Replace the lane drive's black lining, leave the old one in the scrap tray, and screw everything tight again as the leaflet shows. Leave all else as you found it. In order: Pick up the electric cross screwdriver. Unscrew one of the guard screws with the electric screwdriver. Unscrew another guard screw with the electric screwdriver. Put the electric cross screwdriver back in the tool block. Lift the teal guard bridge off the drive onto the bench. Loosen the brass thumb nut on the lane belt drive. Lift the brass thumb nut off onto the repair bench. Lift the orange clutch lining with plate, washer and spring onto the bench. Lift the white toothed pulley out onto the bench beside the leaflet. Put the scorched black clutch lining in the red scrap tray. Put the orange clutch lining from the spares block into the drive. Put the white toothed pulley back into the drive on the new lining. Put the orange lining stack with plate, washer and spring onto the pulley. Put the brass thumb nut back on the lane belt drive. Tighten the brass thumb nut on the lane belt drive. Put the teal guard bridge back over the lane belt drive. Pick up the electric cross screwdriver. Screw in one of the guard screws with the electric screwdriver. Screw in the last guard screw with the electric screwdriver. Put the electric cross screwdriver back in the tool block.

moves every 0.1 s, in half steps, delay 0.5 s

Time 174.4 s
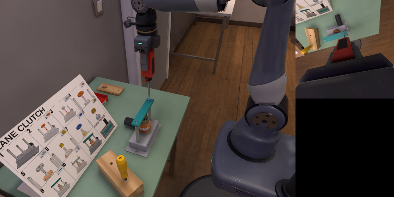C540 R495601418500600499538500593042e567524379

hold
R502504500
R502512500
R502518500
R502518500
R502514500
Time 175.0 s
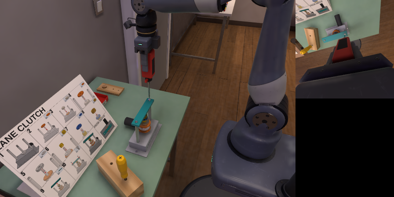C540 R495601418500600500538500593042e567524379

R502516500
hold
hold
hold
R502516500
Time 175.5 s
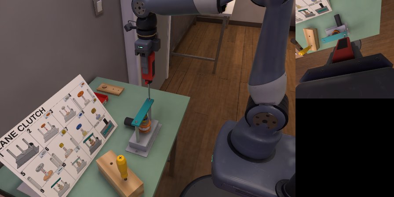C540 R495604418500600500538500593042e567524379

hold
R502516500
hold
R500516500
hold
